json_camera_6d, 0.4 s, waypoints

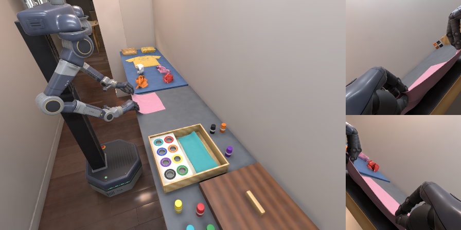R -272 -49 1177, 44 27 86, 49 -87 2, 0, tips 15 41 125, 22 49 125, 9 52 127, -12 47 121, -27 49 110. L -344 -179 1339, 66 66 37, -73 43 53, 0, tips 15 -50 120, 23 -57 126, 4 -53 124, -13 -49 122, -27 -51 109. Base. Camera 750, -1 -78 -63
{"right": {"position": [-0.272, -0.049, 1.177], "rotation": [-0.754, -0.408, 0.515, 0.487, -0.873, 0.021], "gripper": 0.000, "thumb": [0.015, 0.041, 0.125], "index": [0.022, 0.049, 0.125], "middle": [0.009, 0.052, 0.127], "ring": [-0.012, 0.047, 0.121], "little": [-0.027, 0.049, 0.110]}, "left": {"position": [-0.344, -0.179, 1.339], "rotation": [-0.191, 0.616, -0.764, -0.731, 0.430, 0.530], "gripper": 0.000, "thumb": [0.015, -0.050, 0.120], "index": [0.023, -0.057, 0.126], "middle": [0.004, -0.053, 0.124], "ring": [-0.013, -0.049, 0.122], "little": [-0.027, -0.051, 0.109]}, "base": [0.000, 0.000, 0.000]}

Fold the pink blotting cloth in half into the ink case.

{"right": {"position": [-0.251, -0.083, 1.160], "rotation": [-0.762, -0.398, 0.511, 0.507, -0.857, 0.088], "gripper": 0.000, "thumb": [0.020, 0.079, 0.103], "index": [0.019, 0.027, 0.114], "middle": [0.005, 0.038, 0.119], "ring": [-0.013, 0.048, 0.122], "little": [-0.027, 0.050, 0.110]}, "left": {"position": [-0.322, -0.212, 1.323], "rotation": [-0.203, 0.618, -0.760, -0.771, 0.378, 0.513], "gripper": 0.000, "thumb": [0.017, -0.055, 0.118], "index": [0.020, -0.044, 0.121], "middle": [0.004, -0.050, 0.123], "ring": [-0.013, -0.048, 0.122], "little": [-0.027, -0.050, 0.109]}, "base": [0.000, 0.000, 0.000]}
